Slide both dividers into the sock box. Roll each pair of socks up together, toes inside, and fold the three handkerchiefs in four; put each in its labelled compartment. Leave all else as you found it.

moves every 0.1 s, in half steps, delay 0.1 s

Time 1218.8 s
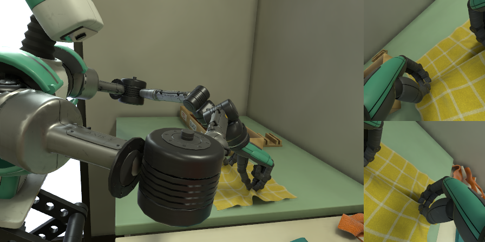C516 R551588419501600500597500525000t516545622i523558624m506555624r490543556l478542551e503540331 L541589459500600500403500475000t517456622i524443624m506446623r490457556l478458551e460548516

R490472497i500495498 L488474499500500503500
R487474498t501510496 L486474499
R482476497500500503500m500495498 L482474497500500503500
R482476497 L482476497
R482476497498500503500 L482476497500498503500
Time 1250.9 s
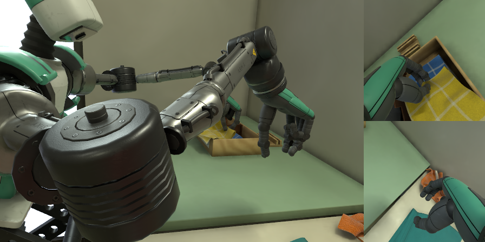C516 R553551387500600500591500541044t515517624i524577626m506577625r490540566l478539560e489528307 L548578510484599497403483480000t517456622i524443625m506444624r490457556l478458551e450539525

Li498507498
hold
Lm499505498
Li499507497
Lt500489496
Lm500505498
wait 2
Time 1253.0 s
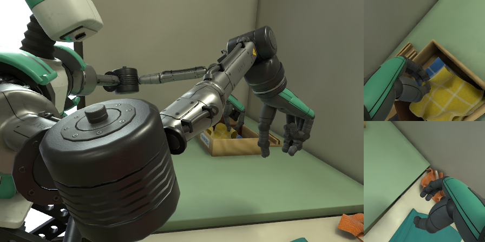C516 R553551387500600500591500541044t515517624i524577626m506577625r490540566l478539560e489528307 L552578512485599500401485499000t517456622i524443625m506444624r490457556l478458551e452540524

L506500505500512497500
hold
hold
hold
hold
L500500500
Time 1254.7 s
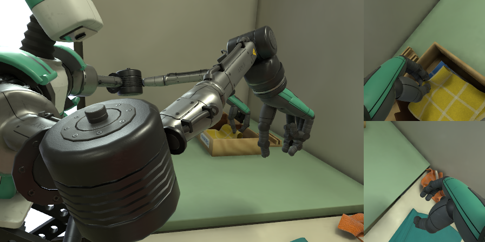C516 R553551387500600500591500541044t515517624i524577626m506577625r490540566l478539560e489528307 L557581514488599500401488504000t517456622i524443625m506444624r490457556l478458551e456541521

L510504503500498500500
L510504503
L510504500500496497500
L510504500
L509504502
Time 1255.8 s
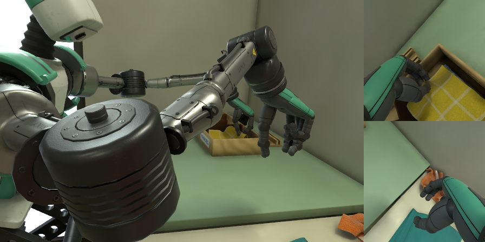C516 R553551387500600500591500541044t515517624i524577626m506577625r490540566l478539560e489528307 L561583514489599500401489501000t517456622i524443625m506444624r490457556l478458551e459541518

L497496500499500494500t499507501i500498500m500496500r500502504l501502505
L497496500499500494500t498510502i500497500m500496501r500502509l501503506
L496496499499500494500t499517502i500491500m500490501l500501506
L496494499502500494500t499508501i500497500m500497501
L497490500500498493500t500508500i500494500m500494500r500500502l500500502
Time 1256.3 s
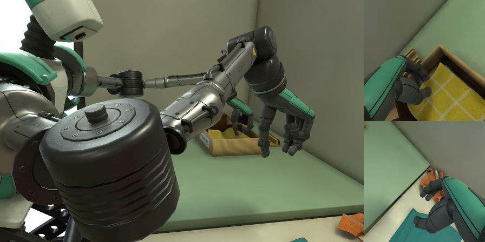C516 R553551387500600500591500541044t515517624i524577626m506577625r490540566l478539560e489528307 L561583514493600500400493500012t515466624i524439625m506439625r490459564l479461557e457542520

L500484500500498493500t500502500i500498500m500498500
L502482501500498493500t500504500i500495500m500496500
L500480500500498493500l500500501
L498476499499496494500t500504500i500497500m500497500
L495468496498494496500
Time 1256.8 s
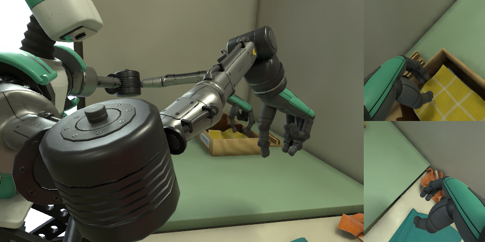C516 R553551386500600500591500541044t515517624i524577626m506577625r490540566l478539560e489528307 L561579514499600501400499499026t515473624i524432625m506433625r490459566l478461559e454542522

L495464496500494497500t500503500i500498500m500497500
L494464498500496497500t500503500i500497500m500497500e492482507
L494464498501496496500
L490462497501494496500t500503500i500497500m500498500
L474466495501492498500m500498500
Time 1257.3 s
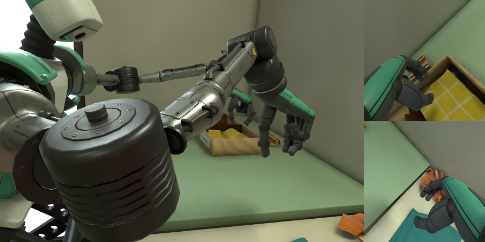C516 R553551387500600500591500541044t515517624i524577626m506577625r490540566l478539560e489528307 L560571514503600500400503494034t515478624i524429625m506429625r490459566l478461560e452539524

L455466497500490500500t500503500i500497500m500497500
L442466497499488502500
L440466498499486502500t500503500i500498500m500497500
L442466497500486500500i500498500
L447468498500488500500
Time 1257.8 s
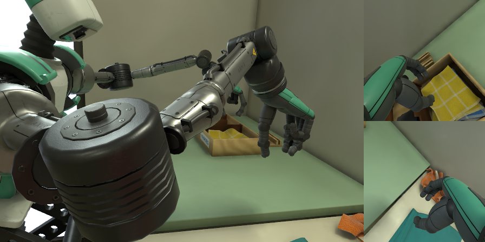C516 R553551387500600500591500541044t515517624i524577626m506577625r490540566l478539560e489528307 L550562513504600501401504485041t515481624i524425625m506425625r490459566l478461560e444536529

L465480497499492502500
L486490499
hold
hold
hold
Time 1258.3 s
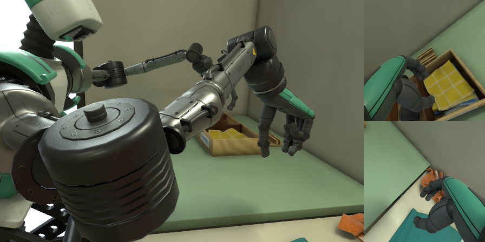C516 R553551386500600500591500541044t515517624i524577626m506577625r490540566l478539560e489528307 L543558513504600501402504479044t514483624i524424625m506424625r490459566l478461560e439535531

L503512500509500502500t501502500i500498500m500498500
L507524498516500505500t501503500i500497500m500497500
L511534496522500507500t500504500i500497500m500496500
L512534497522500507500m500498500
L511532498522500507500t500504500i500497500m500497500
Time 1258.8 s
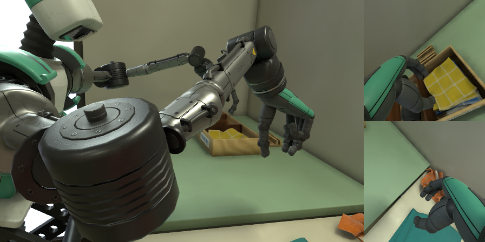C516 R553551387500600500591500541044t515517624i524577626m506577625r490540566l478539560e489528307 L544562513501600510402503479049t515485624i524421625m506421625r490459566l478461560e442536530

L510532497520500507500t500502500
L510532497521500505500t500504500i500496500m500496500
L511534498522500507500t500502500i500498500m500498500e521500488
L510532500522500507500t500504500i500496500m500496500
L510530500521500505500
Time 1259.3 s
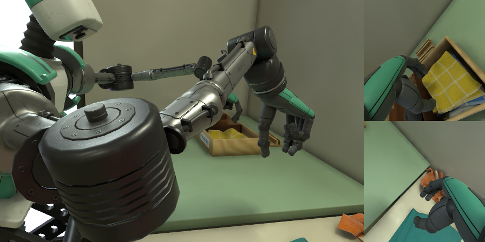C516 R553551387500600500591500541044t515517624i524577626m506577625r490540566l478539560e489528307 L546571513495596528402501480058t515490624i524417625m506416625r490459566l478461560e447537527

L504532501
L502532504
L500530507502500501500t500501500
L500530507
L500530507
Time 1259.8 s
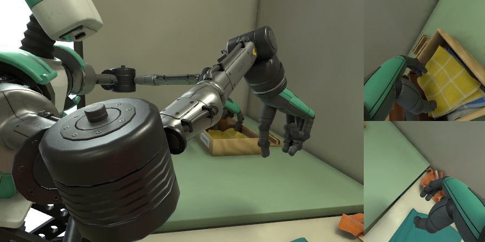C516 R553551387500600500591500541044t515517624i524577626m506577625r490540566l478539560e489528307 L547578514492593537402500480064t515492624i524414625m506414625r490459566l478461560e450539526

L498528506
L499518504
hold
hold
hold
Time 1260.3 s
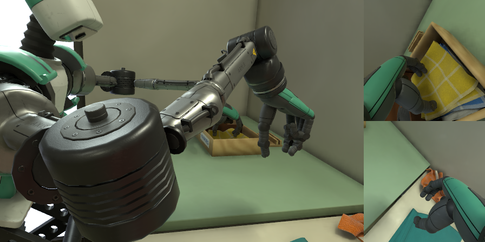C516 R553551387500600500591500541044t515517624i524577626m506577625r490540566l478539560e489528307 L548584515492593537402500480064t515493624i524414625m506414625r490459566l478461560e449541526

L499500502
L498504506
L497506508498500499500
L497506510
L498506509
L497506510
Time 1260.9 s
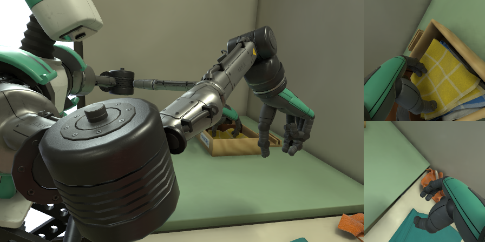C516 R553551387500600500591500541044t515517624i524577626m506577625r490540566l478539560e489528307 L547585517492593536402500480064t515493624i524414625m506414625r490459566l478461560e448541526

L496508509
L497506510
L498506509
L498506509
L497508510
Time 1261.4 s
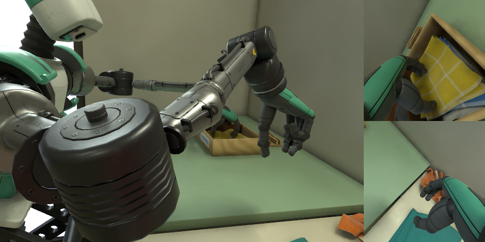C516 R553551387500600500591500541044t515517624i524577626m506577625r490540566l478539560e489528307 L547587519492593536402500480064t515493624i524414625m506414625r490459566l478461560e447542527

L497508510
L497508508
L498508503
L499508502
L499508502
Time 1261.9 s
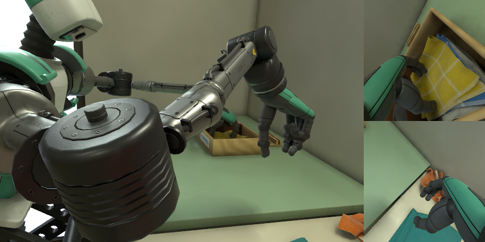C516 R553551386500600500591500541044t515517624i524577626m506577625r490540566l478539560e489528307 L546589521493593536402500480064t515493624i524414625m506414625r490459566l478461560e446543527

L499508502
L499510502i500499501
L500512503500500500500
L499514504
L502500501500500500500
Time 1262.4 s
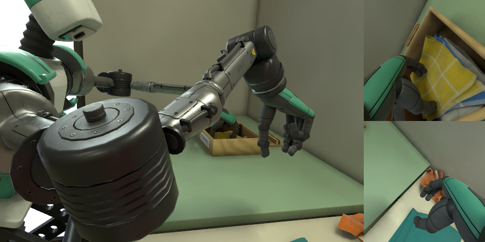C516 R553551386500600500591500541044t515517624i524577626m506577625r490540566l478539560e489528307 L546590521494593537402501480065t515494624i523414626m506414625r490459566l478461560e446543527

L499500502t501499500i501499500
hold
hold
Li501499500
hold
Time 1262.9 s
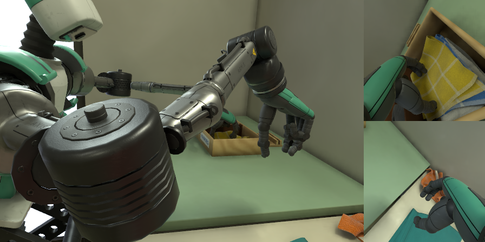C516 R553551386500600500591500541044t515517624i524577626m506577625r490540566l478539560e489528307 L546589521494593536402502480065t515493624i524413626m506414625r490459566l478461560e445543527

hold
L500494500500500503500
L500484497i501499499
L501476496t501500501
L502470494499500502500t500500501i500500499
L501470496t499500500i499501500
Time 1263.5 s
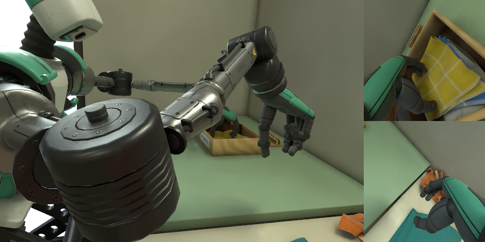C516 R553551387500600500591500541044t515517624i524577626m506577625r490540566l478539560e489528307 L546586521493593537402500480065t516493625i525413625m506414625r490459566l478461560e446542527

L501470496
L501472496502500501500
L500470493
L499464492494500501500
L493456490485500497500
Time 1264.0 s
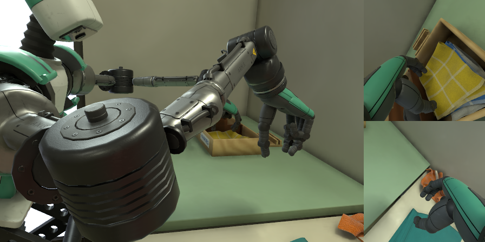C516 R553551387500600500591500541044t515517624i524577626m506577625r490540566l478539560e489528307 L547579519492593537402499480064t515493624i524414625m506414625r490459566l478461560e447540527

L488450489479500495500
L487448488478500493500
L487448488478500493500
L488448486478500493500
L490450487478500493500e483482510
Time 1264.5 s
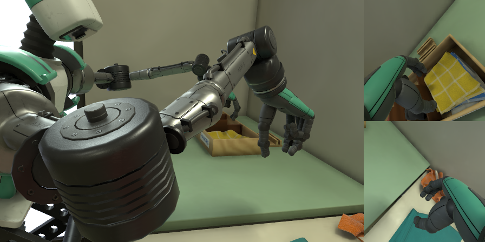C516 R553551387500600500591500541044t515517624i524577626m506577625r490540566l478539560e489528307 L544567516497598520402501480064t515493624i524414625m506414625r490459566l478461560e444538529

L490450487478500493500
L492462491485500494500
hold
hold
L500500500
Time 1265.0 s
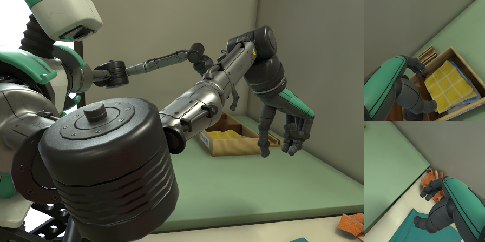C516 R553551386500600500591500541044t515517624i524577626m506577625r490540566l478539560e489528307 L542558513501600508402503480064t515493624i524414625m506414625r490459566l478461560e441535531

hold
L502504497499500502500
L507520490498500503500
L512536484495500504500
L516546482495500504500
L517546480493500502500
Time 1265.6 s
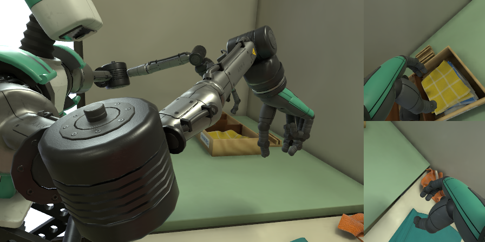C516 R553551386500600500591500541044t515517624i524577626m506577625r490540566l478539560e489528307 L544562511500600506402501480064t515493624i524414625m506414625r490459566l478461560e442536530

L517544480493500502500
L514544481495500504500
L515544479495500504500
L516544482496500502500
L513540490497500500500
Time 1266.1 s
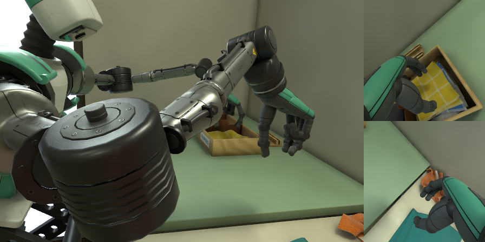C516 R553551387500600500591500541044t515517624i524577626m506577625r490540566l478539560e489528307 L548573506496600501402497480064t515493624i524414625m506414625r490459566l478461560e446540527

L508534496
L507532500
L507528500
hold
hold
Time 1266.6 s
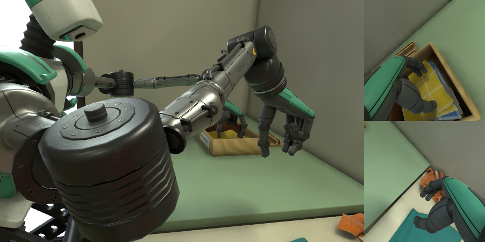C516 R553551387500600500591500541044t515517624i524577626m506577625r490540566l478539560e489528307 L551583505496600499402496480064t515493624i524414625m506414625r490459566l478461560e448543526

hold
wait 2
L502502501
L504506501
L507508500
L509508502
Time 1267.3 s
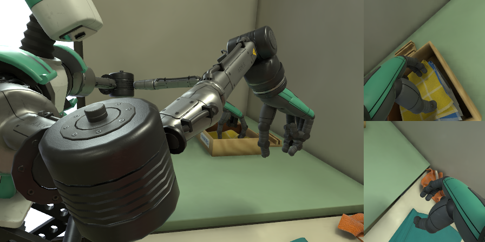C516 R553551387500600500591500541044t515517624i524577626m506577625r490540566l478539560e489528307 L551584505496600499402496480064t515493624i524414625m506414625r490459566l478461560e448544526

L508508503
L506508502
L507508500
L509508502
L509508502
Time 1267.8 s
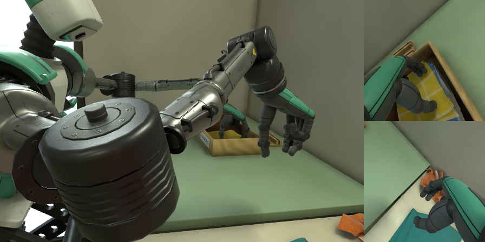C516 R553551387500600500591500541044t515517624i524577626m506577625r490540566l478539560e489528307 L553586505496600499402496480064t515493624i524414625m506414625r490459566l478461560e450545524

L506508502
L502508501e500496500
L500508500
L500506500
L500508500
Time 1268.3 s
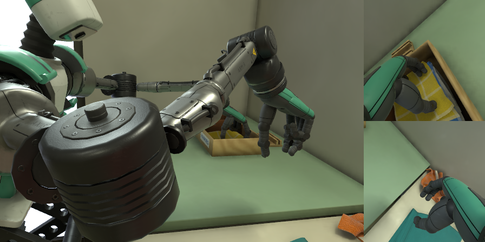C516 R553551387500600500591500541044t515517624i524577626m506577625r490540566l478539560e489527307 L554588506496600499402496480064t515493624i524414625m506414625r490459566l478461560e451545524

L500508500i500499501
L500508500
L500508500
hold
L500506500
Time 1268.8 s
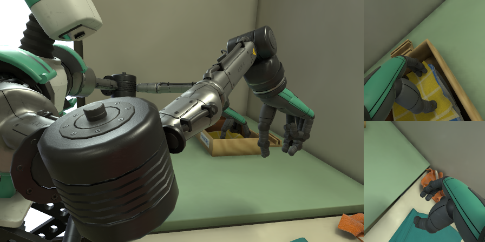C516 R553551386500600500591500541044t515517624i524577626m506577625r490540566l478539560e489527307 L555590506497600499402497480064t515493624i523413626m506414625r490459566l478461560e450545524

Lt501500500
hold
Lm500499501
L500498500
L500488500500498500500i501499499
L498476499m500498500
L497468500500500497500m500499500
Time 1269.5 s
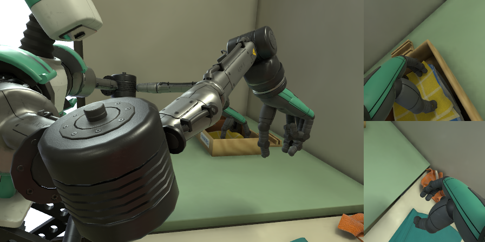C516 R553551387500600500591500541044t515517624i524577626m506577625r490540566l478539560e489528307 L555588506497600499402497479065t515493624i524413625m506413626r490459566l478461560e450545524

L497464500m500500499
L497468500i499501501
L497468498501500498500
L497468498
L492464504500500497500
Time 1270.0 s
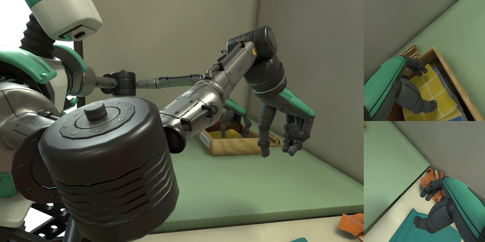C516 R553551387500600500591500541044t515517624i524577626m506577625r490540566l478539560e489527307 L554580506499600500402499480065t515493624i524413626m506413625r490459566l478461560e450543525

L482458511500500497500
L473454517
L470452517501500498500
L471452519500500497500
L471452519
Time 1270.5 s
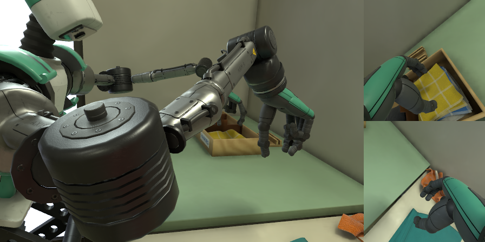C516 R553551387500600500591500541044t515517624i524577626m506577625r490540566l478539560e489528307 L549570509501600500402501479064t515493624i523414626m506413625r490459566l478461560e446540528

L471452519500500497500e474478515
L471452519
L477462515
L487480508500500500500
hold
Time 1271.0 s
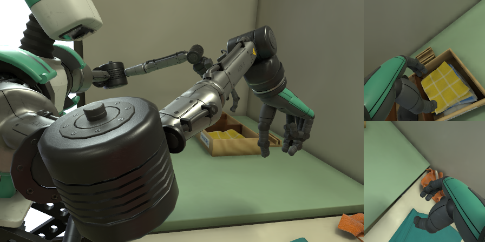C516 R553551387500600500591500541044t515517624i524577626m506577625r490540566l478539560e489527307 L543559513503600500402503480064t515493624i523414626m506413625r490459566l478461560e440536531

L500500500
hold
L496496499
L476488505501496498500
L457480511502492497500
L442474514502490497500
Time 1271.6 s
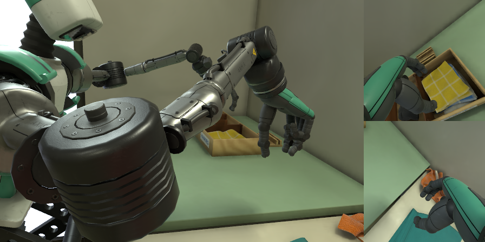C516 R553551386500600500591500541044t515517624i524577626m506577625r490540566l478539560e489528307 L541558513503600500402503479064t515493624i523414626m506413625r490459566l478461560e438535532

L440474513501490496500
L440474513501490496500
L442476514501490496500
L442472514501490498500
L442472514501490498500
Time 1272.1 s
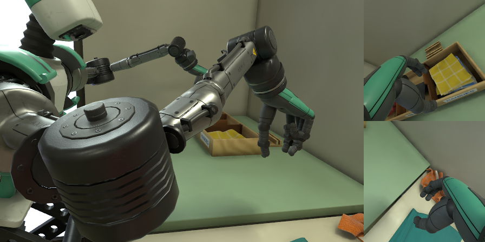C516 R553551387500600500591500541044t515517624i524577626m506577625r490540566l478539560e489528307 L527552517508600503405508470064t515493624i523414626m506413625r490459566l478461560e424533536

L443472513502490497500
L442474514501490496500
L442474514501490496500
L442474514500490497500
L443474513501490498500
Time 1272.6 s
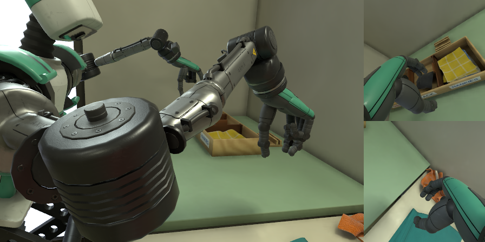C516 R553551387500600500591500541044t515517624i524577626m506577625r490540566l478539560e489528307 L513545520511599505408512462064t515493624i523414626m506413625r490459566l478461560e409529537

L446474512501490498500
L464482508501494498500
hold
hold
hold
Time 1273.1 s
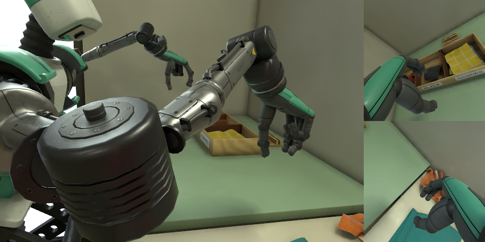C516 R553550386500600500591500541044t515517624i524577626m506577625r490540566l478539560e489528307 L502540523513599506411514456064t515493624i523414626m506413625r490459566l478461560e399526536

L500500500
hold
hold
hold
hold
